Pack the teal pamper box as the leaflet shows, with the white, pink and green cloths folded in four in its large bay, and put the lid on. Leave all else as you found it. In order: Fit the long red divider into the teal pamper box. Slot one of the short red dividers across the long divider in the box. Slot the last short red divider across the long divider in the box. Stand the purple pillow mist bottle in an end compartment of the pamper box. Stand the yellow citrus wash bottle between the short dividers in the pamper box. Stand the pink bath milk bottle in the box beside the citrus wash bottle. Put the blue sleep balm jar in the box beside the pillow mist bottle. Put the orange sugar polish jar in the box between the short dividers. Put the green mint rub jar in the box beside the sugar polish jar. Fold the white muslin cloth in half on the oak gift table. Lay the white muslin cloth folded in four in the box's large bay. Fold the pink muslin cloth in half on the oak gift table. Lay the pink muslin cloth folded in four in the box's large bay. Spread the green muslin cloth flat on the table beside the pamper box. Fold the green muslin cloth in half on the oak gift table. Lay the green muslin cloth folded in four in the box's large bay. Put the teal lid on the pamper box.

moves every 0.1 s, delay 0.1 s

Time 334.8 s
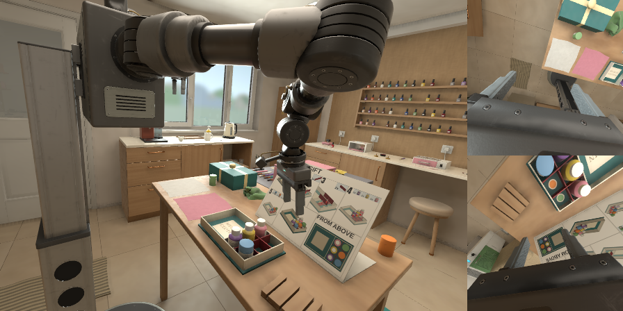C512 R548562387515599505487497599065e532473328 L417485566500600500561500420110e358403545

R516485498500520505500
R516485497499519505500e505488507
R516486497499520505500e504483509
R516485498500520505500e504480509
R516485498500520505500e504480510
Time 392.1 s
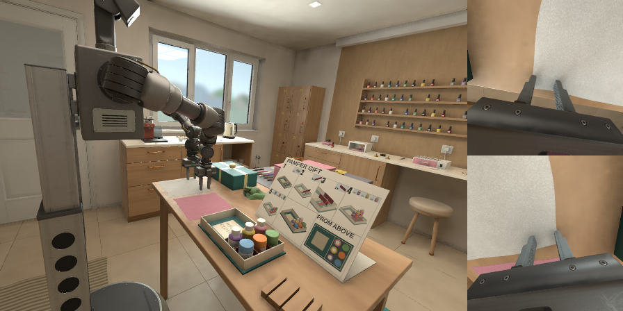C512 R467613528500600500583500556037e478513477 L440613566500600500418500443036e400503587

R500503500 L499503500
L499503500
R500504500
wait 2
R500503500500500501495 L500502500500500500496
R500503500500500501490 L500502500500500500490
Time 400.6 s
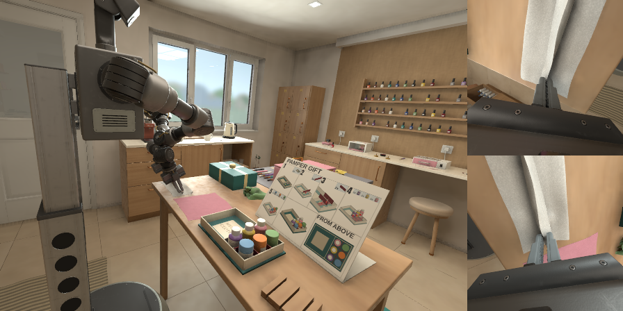C512 R438610509534592522575460552023e465515484 L412609547533592523425540448002e385519590

R499497499 L500497500500500500540
R499497499 L499497500500500500540
R498496499499500501500 L498496498499500502536
R497495498499500504500 L497495497498500503500
R495494496497500506500e510489499 L495494495497500506500
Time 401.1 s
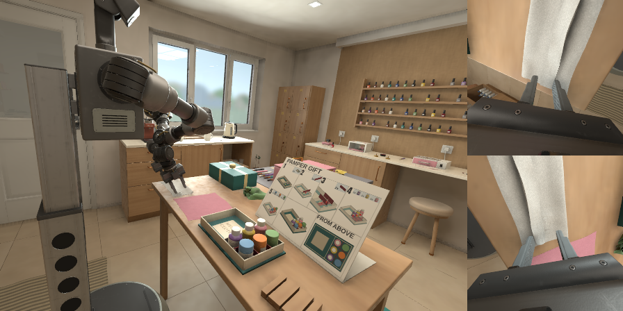C512 R437608509533592522576461552044e466514484 L411607546532592522424539448044e387517590

R494491494495500508500e510483500 L493491494495500508500
R491487494494500509500e510478501 L492487494494500509500
R491485494493500509500e514481498 L491486495494500509500
R495488495495499508500e515487495 L494488496495503508500
R500492495497497507500 L498491498496506506500
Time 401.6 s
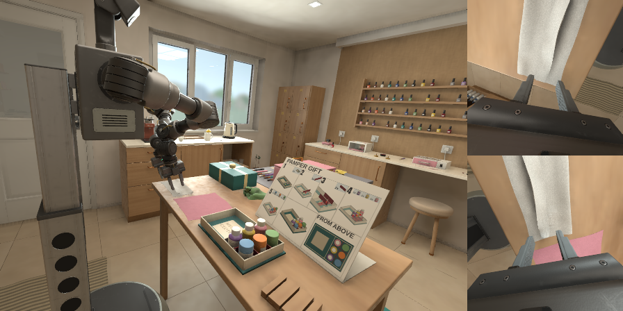C512 R433602506519597513580476555044e472505484 L407602544519597514420524445045e390509591

R504492494497495507500 L500491498497510507500
R504489492497493509500 L500489499496513508497
R505487491497492510500 L500487499496515509500
R506487491497492510500 L500487499496515509500
R507488490496492509500 L501488499496515509500
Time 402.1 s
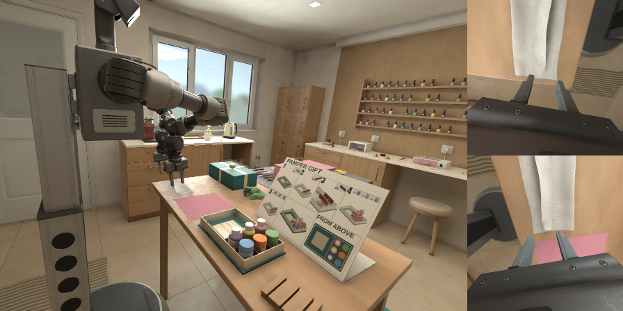C512 R435597503504599510576490564044e484501475 L407597543508600505408509462042e388502594

R508489489496491508500 L501490500496516508500
R511490487497490505500 L501493501498517505500
R514492486499488502503 L503496502499518502500
R516493484500487499500 L503498502500518500500
R518494484500487498504 L504498502500518500500
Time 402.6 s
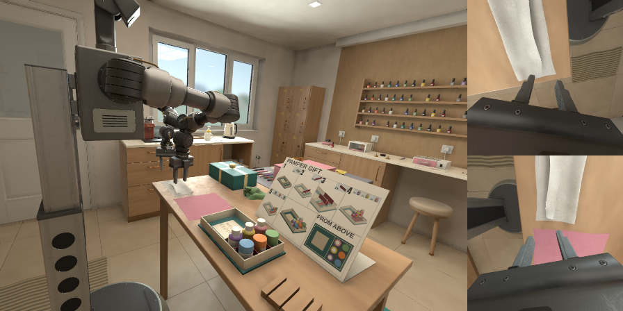C512 R440592497494600505564500577044e494497466 L408593544499600500401499490042e388498594

R519493484499487499500 L504498502500518500500
R519494484499487499500 L504499502500518500500
R519494484499487499500 L504499502500518500500
R519494484499487498500e512487486 L504499502500518500500
R519493484499487498503e513485485 L504498502500518500500
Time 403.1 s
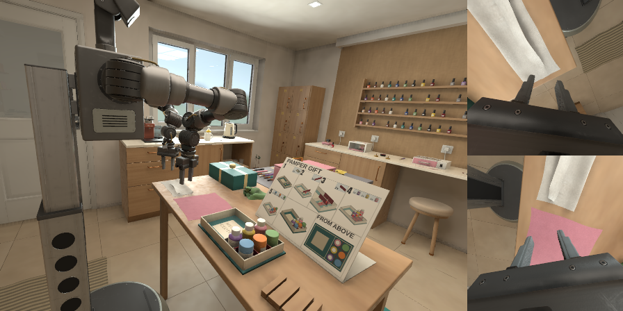C512 R450589489495600503545499589048e501492459 L410592545499600500402499521042e389497594

R518493484500487499500 L504499501500518500500
R518493483500487499500 L504499502500518500500
R518494483499487499500 L505498502500518500500e502495500
R519494484499487498500 L505498502500518500500e503493500
R519494484499487498503 L504499502500518500500
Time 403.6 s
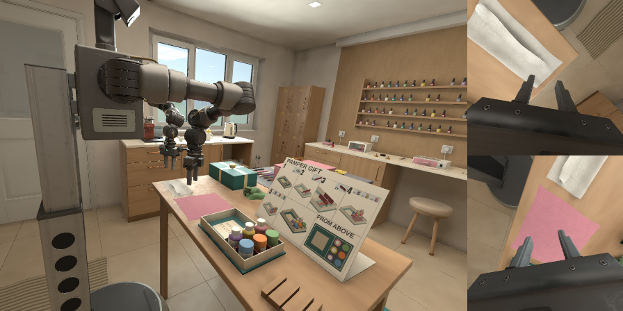C512 R459586480497600502524499597051e506487450 L412592546499600500414499550042e389495594

R519493484500487499500 L503499502500518500500
R518493484500487499500 L504499502500518500500
R518493484499487499500 L504498502500518500500
R518494484499487499500 L504498501500518500500
R515495488499490499500 L503499502500514500500
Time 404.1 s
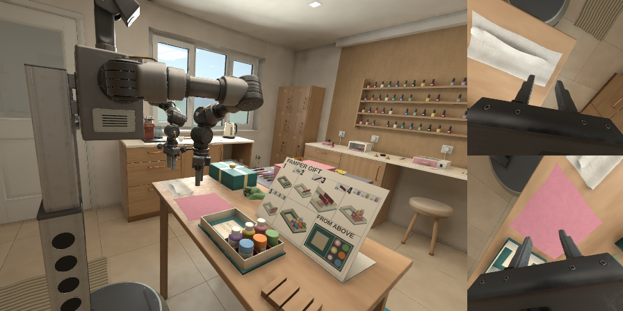C512 R468582472499600500501500600054e511483439 L414591547499600501434499575042e390494594

R510496491500493499500 L502500501500510500500
R505498495
L500499500500502500500
hold
hold
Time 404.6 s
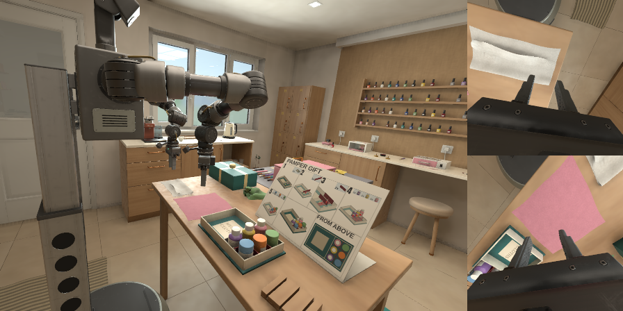C512 R472581469500600500493500600054e512482436 L415591547499600501443499582042e390494594

hold
R499500501 L500501500500499500500
R498501502500501500500 L500501500500498500500
R496502504500503500500 L499501500500495500500
R494503506500505500500 L499501500500493499500
R492505508500507500500 L499502500500491499500
